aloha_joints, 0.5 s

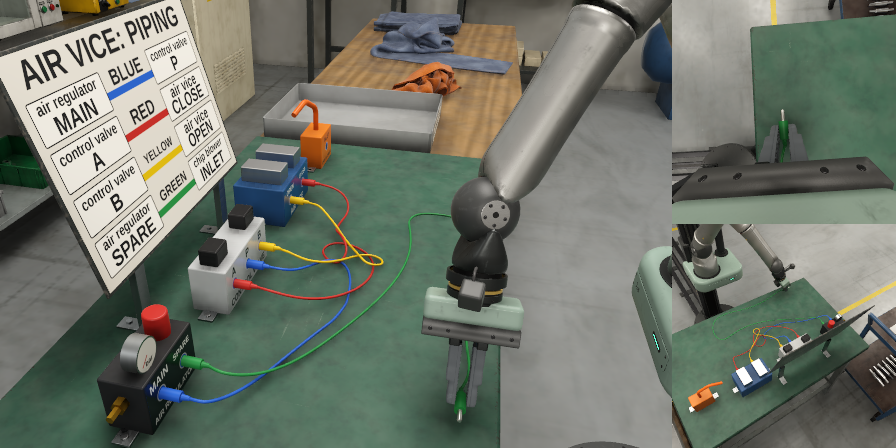R joints -17 29 20 115 20 26 -74, 418 338 37, -1 37 -93, 100 2 0, 12. Torso joints 461. Camera 450 863 567, 20 -84 -50, -97 -24 1
[-0.301, 0.510, 0.351, 2.013, 0.346, 0.455, -1.293, 0.11, 0.461]

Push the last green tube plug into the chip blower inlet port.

[-0.096, 0.345, 0.318, 2.089, 0.416, 0.531, -1.320, 0.00, 0.461]
